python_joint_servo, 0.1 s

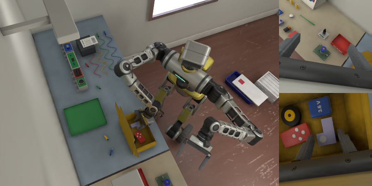R joints 106 10 -119 111 -108 76 129, 420 -45 36, 42 -19 -89, -41 -91 1, 54. L joints 109 71 -74 118 -112 85 52, 491 330 343, 80 12 -59, 15 -99 0, 110. Torso joints 335. Base. Camera 924 290 1575, -39 -27 -88, -66 75 6
right.servo_j([1.852, 0.176, -2.077, 1.945, -1.877, 1.330, 2.245])
right.gripper.move(0.054)
left.servo_j([1.898, 1.240, -1.287, 2.053, -1.963, 1.486, 0.908])
left.gripper.move(0.110)
torso.move(0.335)
base.move(0.000, 0.000, 0.000)

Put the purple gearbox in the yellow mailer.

pass
